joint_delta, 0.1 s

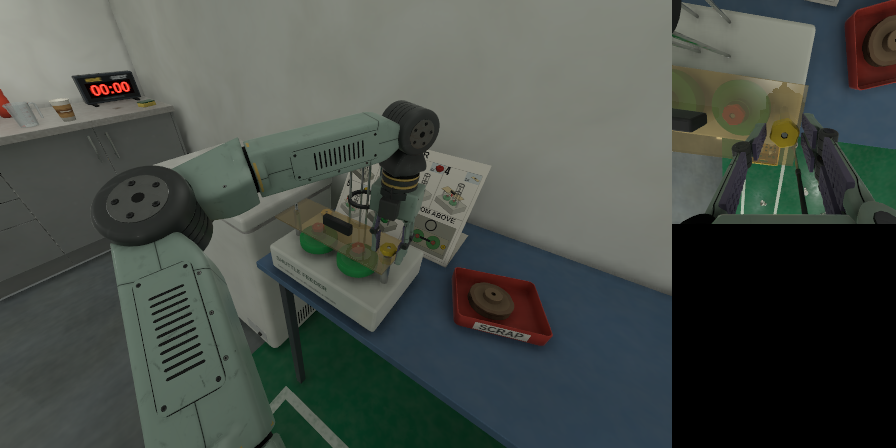R joints -21 112 78 103 66 97 -36, 606 -265 142, 1 1 -100, -76 -65 -1, 44. Torso joints 620. Base. Camera 239 -27 515, 76 -25 -59, -31 -95 0

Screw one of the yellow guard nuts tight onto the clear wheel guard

R498512510497488490391480 B500500500
